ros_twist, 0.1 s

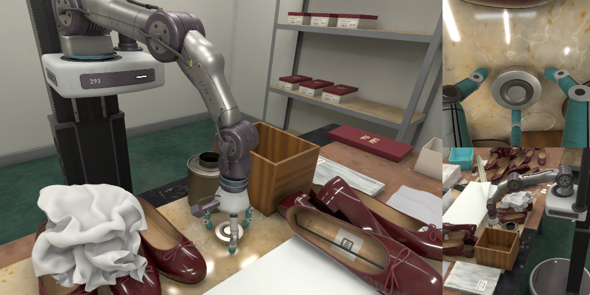R 491 119 14, -1 0 -100, -84 54 1, 82, tips 0 -48 123, 41 24 124, -42 24 123. Camera 830 -208 455, -68 58 -44, 63 77 5

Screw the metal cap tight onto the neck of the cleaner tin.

twist: {linear: {x: 0.000, y: 0.000, z: 0.000}, angular: {x: 0.00, y: 0.00, z: 0.00}}
gripper: {position: 0.075}
thumb: {thumb_x: 0.000, thumb_y: 0.025, thumb_z: 0.000}
index: {index_x: -0.015, index_y: -0.011, index_z: 0.000}
middle: {middle_x: 0.019, middle_y: -0.011, middle_z: 0.000}
